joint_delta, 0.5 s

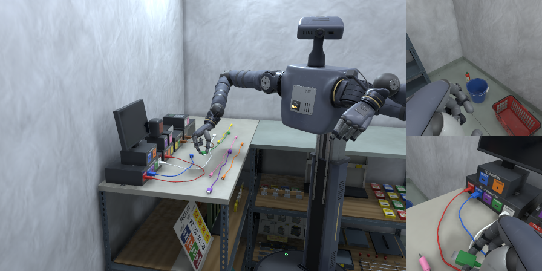R joints -1 89 -29 131 -153 34 -78, 436 -295 88, 16 47 -87, 95 -32 0, 7, tips 16 30 124, 16 60 126, 7 44 65, -10 42 58, -22 41 53. L joints 121 107 -96 133 -91 68 -122, 398 361 310, 17 -47 -86, -94 -34 0, 15, tips 17 -26 106, 17 -68 108, 7 -44 74, -10 -40 66, -21 -39 60. Torso joints 767. Base. Camera 1335 1004 636, -55 -79 -29, -82 57 0

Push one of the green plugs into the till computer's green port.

R497506498500494494509493t501508498i501492498m500500500r500499500l500500500 L499498500500498499503500t500500500i500500500m500500500r500500500l500500500 B500500594
